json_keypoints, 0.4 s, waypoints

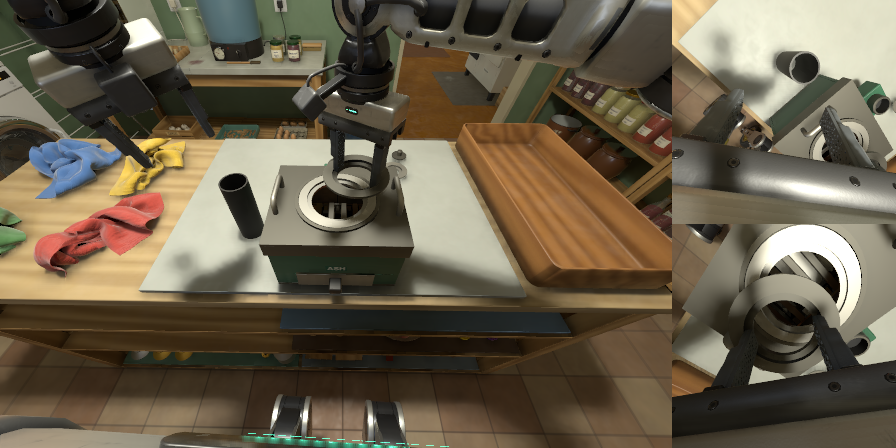R 439 -13 226, 0 0 -100, 53 85 0, 59. L 407 241 289, 25 0 -97, 62 -77 16, 81. Base. Head 3 50. Camera 117 4 471, 64 3 -77, 5 -100 0
{"right": {"points": [438.5, -12.7, 345.9, 418.1, -46.8, 226.0, 459.6, 20.3, 225.8]}, "left": {"points": [376.7, 241.2, 405.2, 438.6, 202.6, 297.3, 376.0, 280.2, 280.9]}, "base": [0.0, 0.0, 0.000], "head": [0.050, 0.871]}

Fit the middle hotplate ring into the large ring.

{"right": {"points": [438.7, 17.4, 317.9, 418.7, -19.7, 198.0, 458.6, 54.1, 197.8]}, "left": {"points": [376.7, 241.1, 405.2, 438.5, 202.4, 297.4, 376.0, 280.0, 281.0]}, "head": [0.049, 0.871]}
